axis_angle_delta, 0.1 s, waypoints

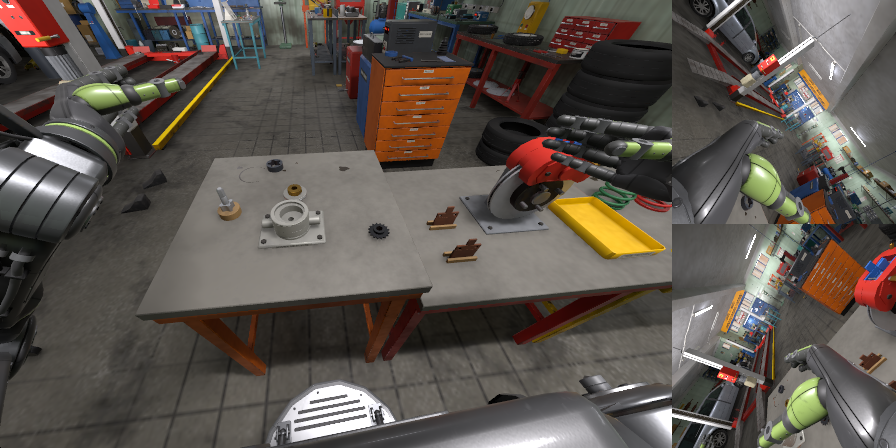R 323 -368 321, 44 89 7, 89 -42 -19, 96, tips 15 -12 123, 21 106 124, 4 106 125, -13 107 122, -28 104 102. L 502 198 358, 83 -55 10, -56 -83 1, 96, tips 15 12 123, 21 -106 124, 4 -106 125, -13 -107 122, -28 -104 102. Base. Head -9 47. Camera 98 -13 450, 68 -10 -73, -15 -99 0

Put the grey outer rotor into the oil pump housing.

right position: 0.1 -0.1 -0.1
left position: 0.1 -0.1 0.0
base: 0.0 5.2 -10.5
